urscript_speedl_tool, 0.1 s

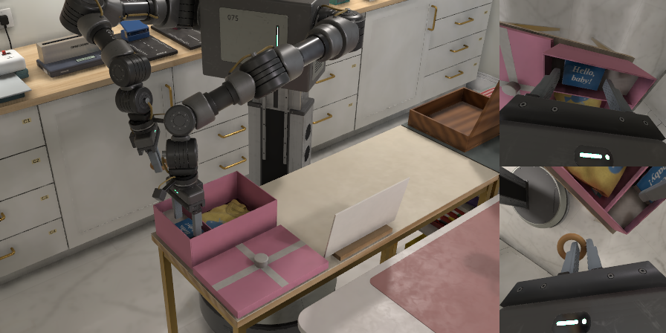R -261 891 1415, 21 98 0, 2 0 -100, 15. L -169 954 1240, 0 100 0, -61 0 80, 81. Base. Camera 1053, 0 54 84, 100 1 0

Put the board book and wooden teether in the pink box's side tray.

speedl(in_tool([0.000, 0.000, 0.000, 0.00, 0.00, 0.00]), a=5) # right
rq_move(229) # right
speedl(in_tool([-0.001, -0.005, -0.098, 0.05, -0.01, 0.04]), a=5) # left
rq_move(67) # left
set_base([0.000, 0.000, 0.00])
